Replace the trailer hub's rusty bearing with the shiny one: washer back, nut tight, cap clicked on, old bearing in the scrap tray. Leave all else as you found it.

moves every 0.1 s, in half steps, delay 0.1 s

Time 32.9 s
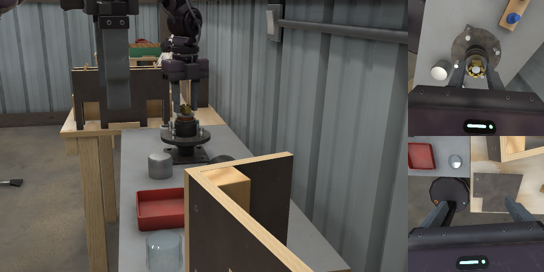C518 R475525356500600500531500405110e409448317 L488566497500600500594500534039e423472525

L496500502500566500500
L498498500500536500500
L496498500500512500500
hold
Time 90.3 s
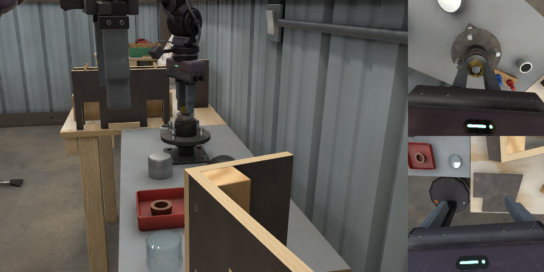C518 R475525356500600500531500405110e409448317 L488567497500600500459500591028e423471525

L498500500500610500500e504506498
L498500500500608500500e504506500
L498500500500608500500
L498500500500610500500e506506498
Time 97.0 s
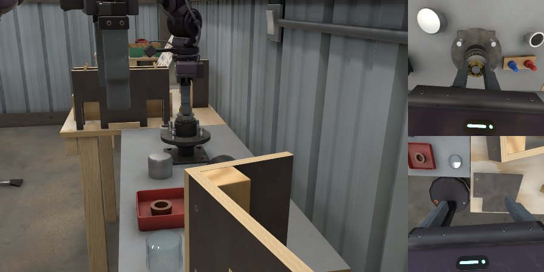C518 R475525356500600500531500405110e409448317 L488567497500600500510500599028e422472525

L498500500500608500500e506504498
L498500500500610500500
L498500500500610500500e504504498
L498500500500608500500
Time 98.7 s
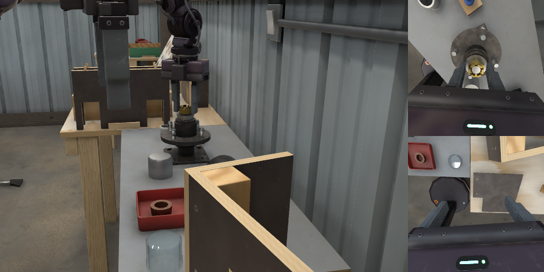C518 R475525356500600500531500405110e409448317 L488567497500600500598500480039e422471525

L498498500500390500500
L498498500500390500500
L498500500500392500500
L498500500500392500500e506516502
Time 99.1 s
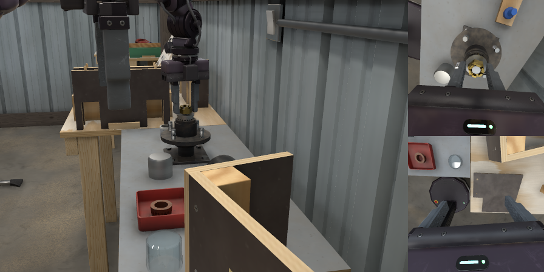C518 R475525356500600500531500405110e409448317 L488567497500600500580500560039e423477527

L498498500500392500500
L498498500500390500500e504504498
L496500500500390500500
L496498500500392500500e504500496
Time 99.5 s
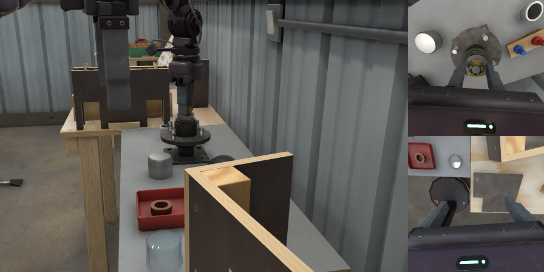C518 R475525356500600500531500405110e409448317 L488567497500600500510500600039e423478528

L498498502500392500500e504496494
L498498500500392500500
L498500500500390500500e506502496
L498500500500390500500
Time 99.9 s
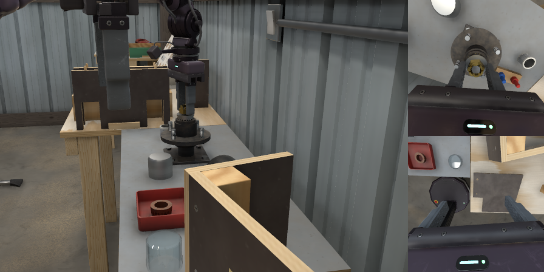C518 R475525356500600500531500405110e409448317 L488567497500600500433500574039e423478528

L498498500502392500500e504496494
L496500500500392500500
L498498500500392500500e504498496
L496498502500390500500e504494494
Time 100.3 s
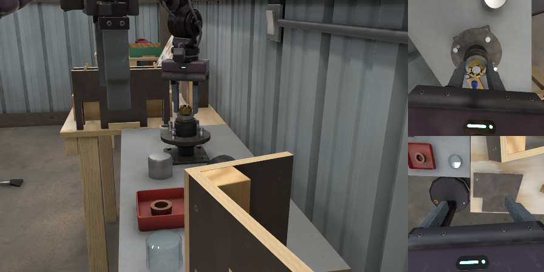C518 R475526356500600500531500405110e409448317 L488567497500600500400500500039e423478528

L498498500500390500500
L498500500500390500500e504502496
L498500500500392500500
L496498500500392500500e504498496
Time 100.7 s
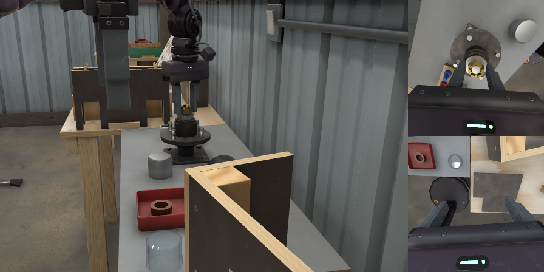C518 R475526356500600500531500405110e409448317 L488567497500600500433500426039e423479528

L496498500500392500477
L498498500500398500500e504500496
L498500502500412500500e504494494
L498498500500448500500
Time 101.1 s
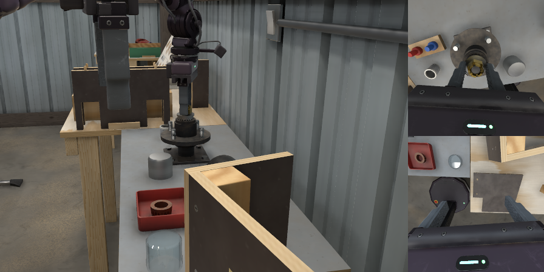C518 R475526356500600500531500405110e409448317 L488567497500600500505500400038e423478528

hold
hold
hold
hold
hold
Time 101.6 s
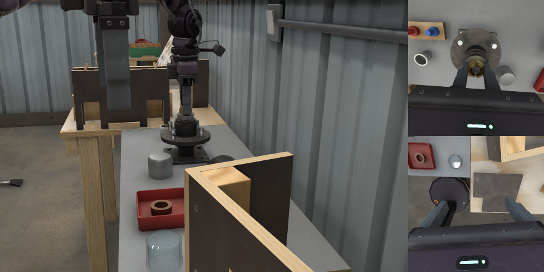C518 R475526356500600500531500405110e409448317 L488567497500600500519500402028e423478528

L498498500500546500500
L498498500500592500500e502482488
L498498500500608500500
L498498500500608500500
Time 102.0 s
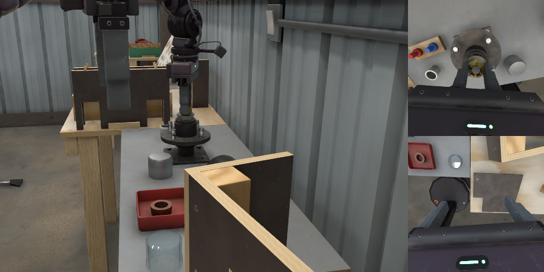C518 R475526356500600500531500405110e409448317 L488567497500600500465500406028e423475526

L498498500500608500500e501478486
L498498500500608500500e504488490
L498498500500610500500
L498498500500610500500e504504498
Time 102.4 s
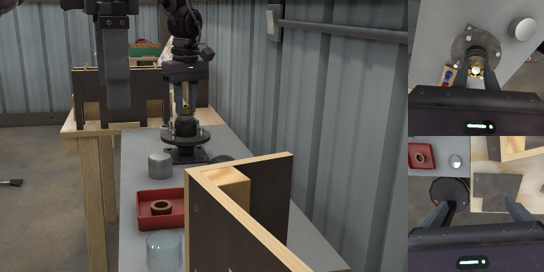C518 R475525356500600500531500405110e409448317 L488567497500600500407500463028e423472525

L498498502500608500500
L498498502500608500500e504502498
L498498502500610500500
L498498500500610500500e504504498
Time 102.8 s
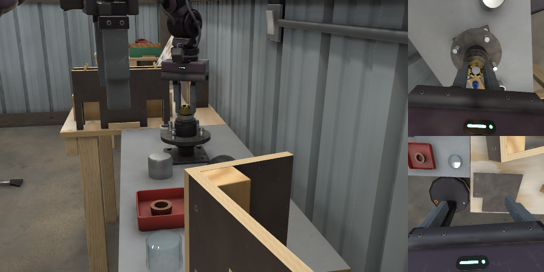C518 R475525356500600500530500405110e409448317 L488567497500600500410500544028e423472525

L498498500500608500500
L498498500500608500500e504504498
L498498500500610500500
L498498500500610500500e506506498
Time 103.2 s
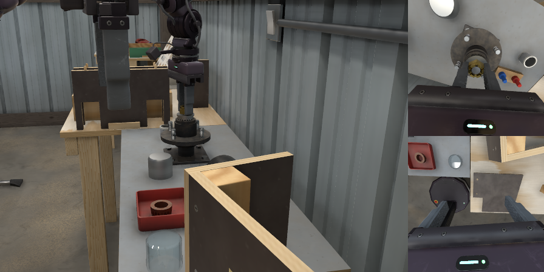C518 R475525356500600500531500405110e409448317 L488567497500600500472500596028e423472525

L498498500500610500500
L498498500500608500500e506502496
L498498500500610500500
L498498500500610500500e506504496
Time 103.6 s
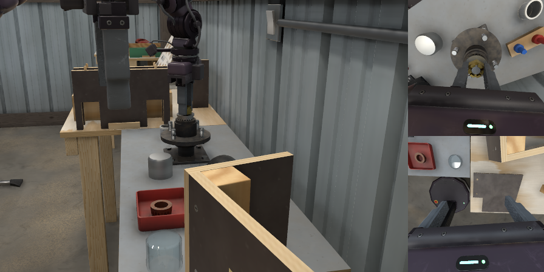C518 R475525356500600500531500405110e409448317 L488567497500600500553500585028e423472525

L498498500500608500500
L498498500500608500500e504504498
L498498500500608500500
L498498500500608500511e506504498
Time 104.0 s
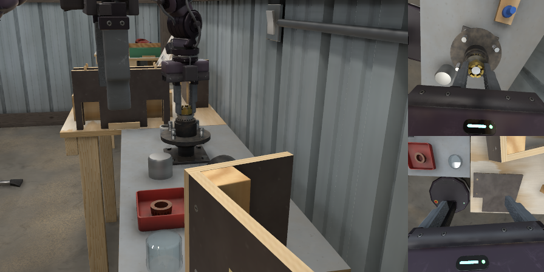C518 R475525356500600500531500405110e409448317 L488567497500600500598500519028e423472525

L498498500500602500500
L498498500500588500500
L496498500500554500500
hold
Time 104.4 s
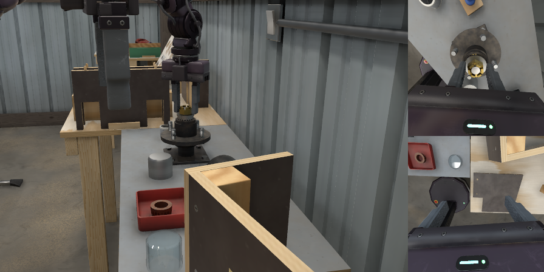C518 R475526356500600500530500405110e409448317 L488567497500600500591500458039e423471524

L498500500500502500500
hold
hold
hold
L496498500500454500500
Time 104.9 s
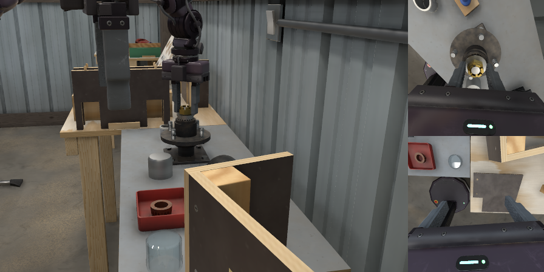C518 R475526356500600500531500405110e409448317 L488567497500600500590500457039e423471524

L496498500500408500500
L498500502500392500500
L498500502500390500500
L498500500500390500500
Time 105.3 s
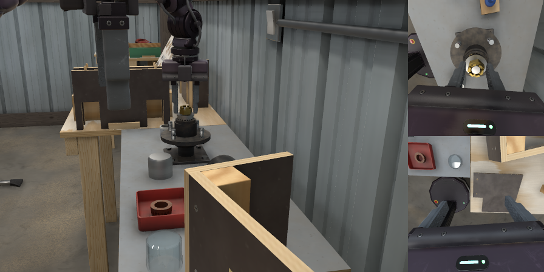C518 R475525356500600500531500405110e409448317 L488567497500600500598500521039e423476527

L498498500500392500500
L496498500500392500500e504514502
L496498500500392500500e502498496
L498498500502390500500
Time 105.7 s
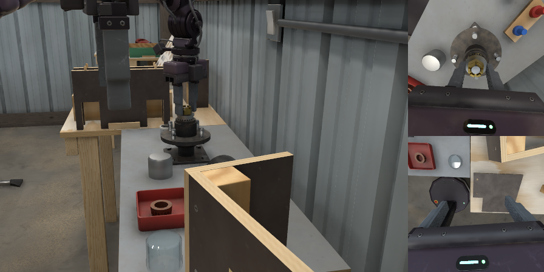C518 R475526356500600500531500405110e409448317 L488567497500600500550501587039e423478528

L498498500502390500500e506502496
L498500500500392500500e504498496
L498500500500392498500e502502498
L496500500500390500500e504500496
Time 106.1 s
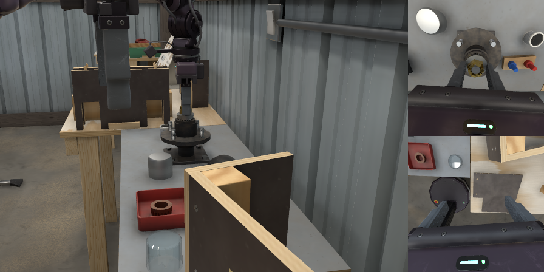C518 R475525356500600500531500405110e409448317 L488567497500600500470500595039e423478528

L496498500500390500500
L498498500500392500500e504500496
L498500500500392500500
L498498500500392500500e504498496
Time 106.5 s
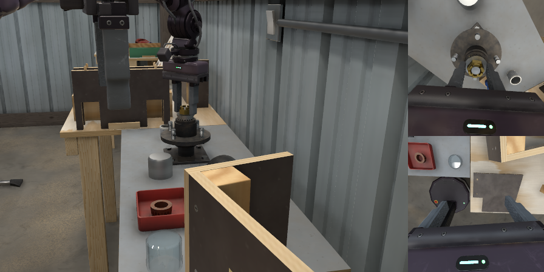C518 R475526356500600500531500405110e409448317 L488568497500600500409500541039e423479528

L496498502500390500500e504496496
L498498500500390500500e504504498
L498500500500392500500e504502496
L498500500500392500500
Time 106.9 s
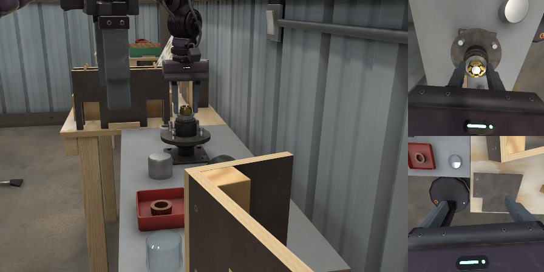C518 R475526356500600500531500405110e409448317 L488568497500600500408500460039e423478528

L498498500500390500500e504498496
L496498500500390500500
L498498500500392500500e504498496
L498500502500392500500e504498494
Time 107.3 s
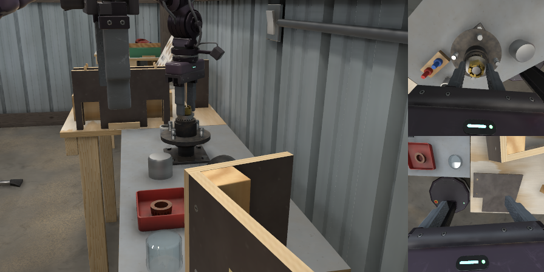C518 R475525356500600500531500405110e409448317 L488567497500600500468500405039e423479528

L498498500500398500477
L496498500500428500500
L498498500500462500500
L498498500500486500500
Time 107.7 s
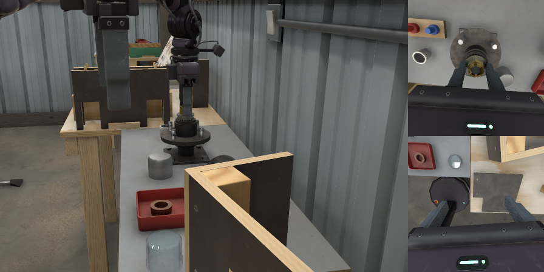C518 R475525356500600500531500405110e409448317 L488567497500600500530500405039e423480529

hold
hold
hold
hold
L498500500500546500500e504488492
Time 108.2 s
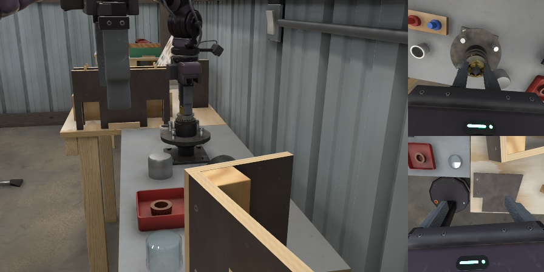C518 R475525356500600500531500405110e409448317 L488567497500600500534500406028e423480529

L498500500500592500500
L498500500500608500500
L498500500500610500500e502480488
L498500500500610500500
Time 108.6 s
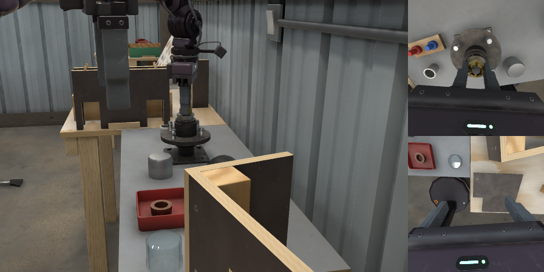C518 R475526356500600500530500405110e409448317 L488567497500600500469500405028e423476527

L498500500500608500500
L498500500500608500500
L498500500500608500500
L498500500500610500500e504496494
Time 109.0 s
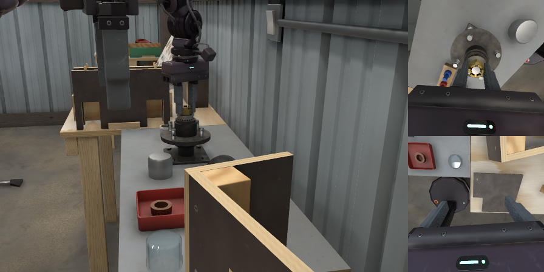C518 R475525356500600500531500405110e409448317 L488567497500600500409500459028e423472525

L498500500500610500500e504504498
L498500500500608500500
L498500500500608500500e504504498
L498500500500610500500
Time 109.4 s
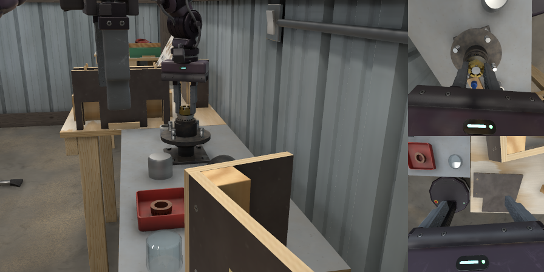C518 R475525356500600500531500405110e409448317 L488568497500600500408500540028e423473525

L498500500500610500500e506504498
L498500500500608500500
L498500500500608500500e506504496
L498500500500610500500
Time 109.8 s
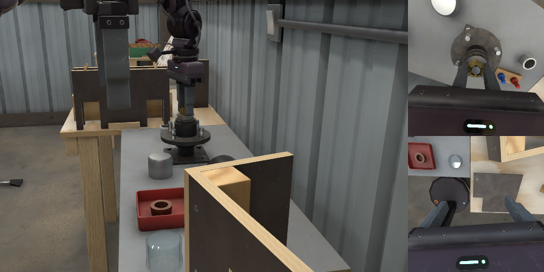C518 R475525356500600500531500405110e409448317 L488568497500600500468500595028e423472525

L498500500500606500500e506506498
L498500500500590500500
L498500500500570500500e506504496
L498500500500552500500e506510500
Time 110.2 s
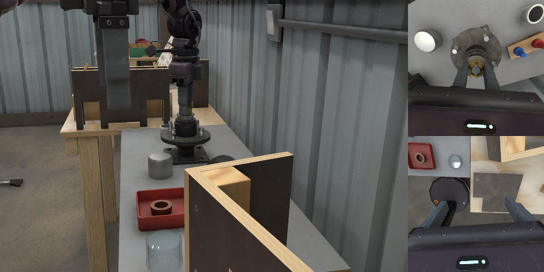C518 R475525356500600500531500405110e409448317 L488568497500600500540500592028e423472525

L498500500500542500500
L498500500500538500500
L498500500500538500500
L498500500500536500500
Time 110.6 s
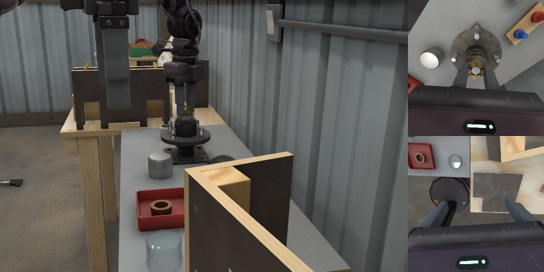C518 R475525356500600500530500405110e409448317 L488568497500600500566500575028e423472525

L498498500500498500500
hold
hold
hold
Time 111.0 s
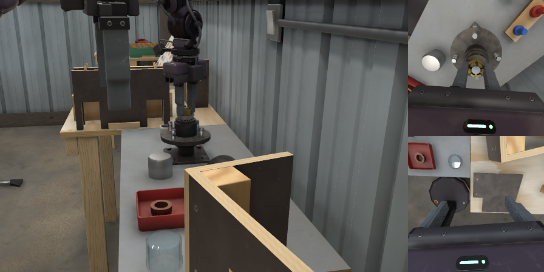C518 R475526356500600500530500405110e409448317 L488568497500600500567500574028e423473525

hold
L496498502500502500513
hold
hold
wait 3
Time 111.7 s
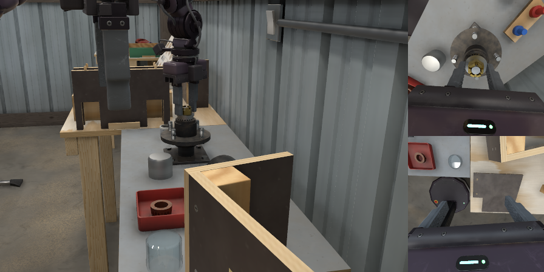C518 R475525356500600500531500405110e409448317 L488568497500600500567500574041e423473525

hold
hold
L498486500500514500500
L498470498500528500532
L494464490500532500500
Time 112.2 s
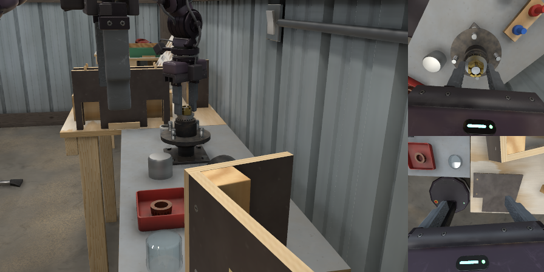C518 R475526356500600500531500405110e409448317 L488566497500600500573500568041e422471525

L487466479500534500500
L480480463500534500500
L474496449500534500500
L472508443500532500500
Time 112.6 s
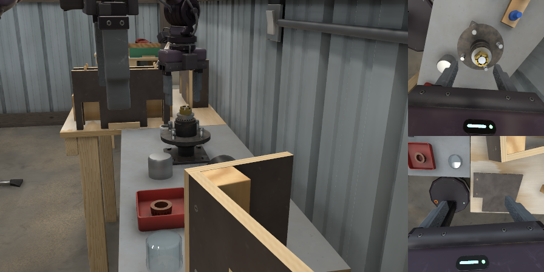C518 R475525356500600500531500405110e409448317 L485560491500600500588500548073e421467523

L472514441500532500500
L470522441498534500500
L472526445498534500500e515500481
L476530451500534500500
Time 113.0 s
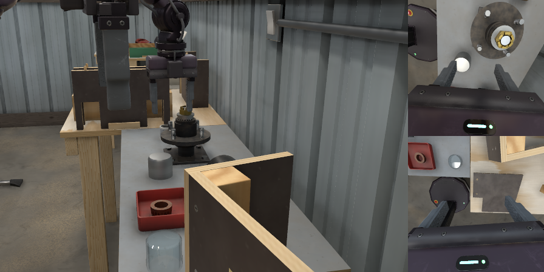C518 R475526356500600500531500405110e409448317 L479564478500600500597500523073e424467520

L478532459500532500500
L481534467498532500500
L485534475498534498500
L489532484500534498500
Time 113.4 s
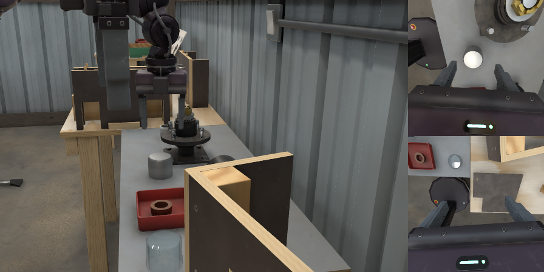C518 R475526356500600500531500405110e409448317 L475572469500600500600500498073e428468516

L494530492500530500500e516518493
L496524496500518500500e514524499
L498516500e510522504
L496508502
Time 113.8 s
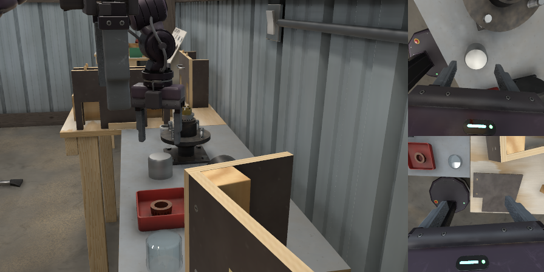C518 R475526356500600500531500405110e409448317 L474578467500600500598500480073e430472516

hold
hold
L498498500
L498502500
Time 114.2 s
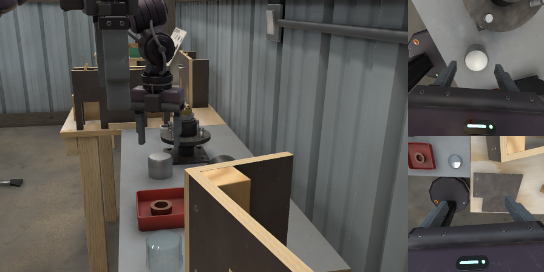C518 R475526356500600500531500405110e410448317 L474579467500600500598500480073e430473516

L498516500
L498532502
L498550502
L498560500e520546497
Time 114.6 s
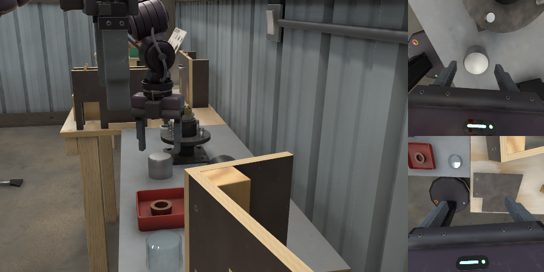C518 R475526356500600500531500405110e410448317 L474586467500600500598500480073e432477516

L498554500e516552503
L498540502
L498524502
L498512502
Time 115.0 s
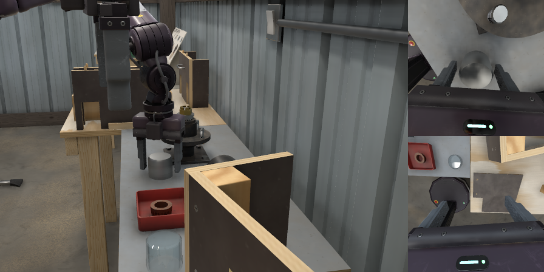C518 R475526356500600500531500405110e409448317 L474595467500600500598500480073e435485516

L496504500
hold
hold
L498498502500500500471
hold
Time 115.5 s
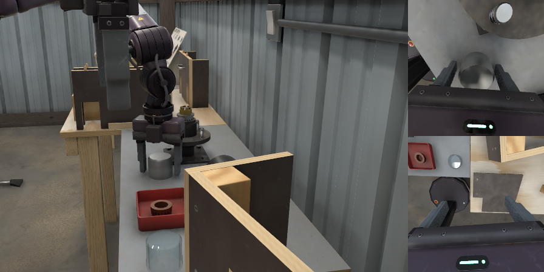C518 R475526356500600500531500405110e409448317 L474596467500600500598500480073e435485516

L498500500
L498500500
hold
hold
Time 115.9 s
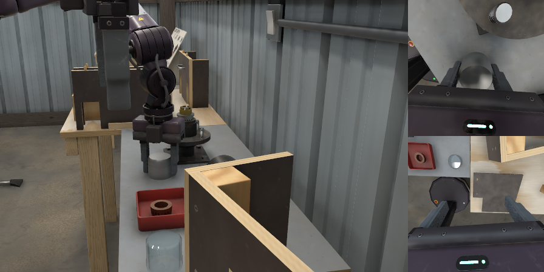C518 R475526356500600500531500405110e409448317 L474596467500600500598500480056e435485516

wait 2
L498482502
L498464502
L498446504
L500430508
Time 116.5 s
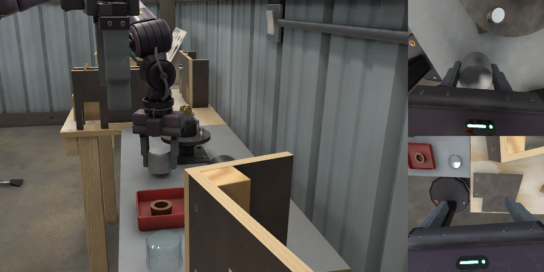C518 R475526356500600500531500405110e409448317 L474589467500600500598500480056e433481517

L505416516
L511408528
L516410539
L520416549
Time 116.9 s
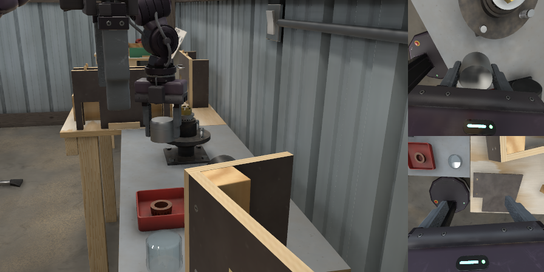C518 R475526356500600500531500405110e409448317 L477570473500600500598500480056e426472521

L524426561
L529438569
L529454569
L527470565
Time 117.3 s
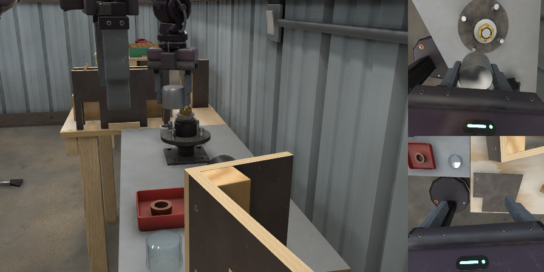C518 R475525356500600500531500405110e409448317 L483556487500600500598500480056e421467524

L522488555
L518500545500500500500
L511508530
L505512514
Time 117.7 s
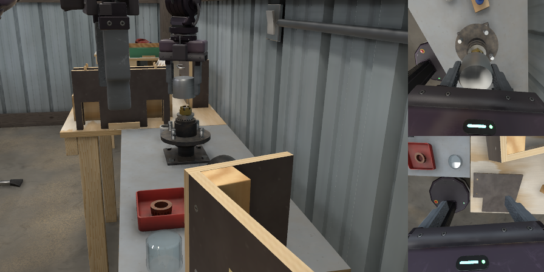C518 R475525356500600500531500405110e409448317 L488555497500600499598500480056e420467525

L498510504
hold
hold
hold
L498506500
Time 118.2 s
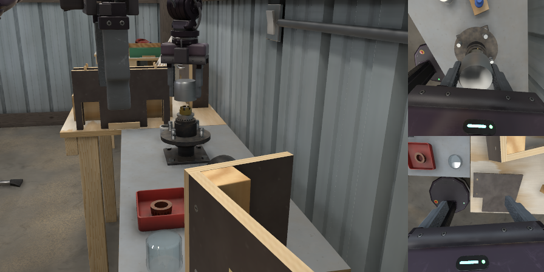C518 R475525356500600500531500405110e409448317 L488557497500600500598500480056e420468525

L498516500e508502494
L498528500
L498534500
L496536502
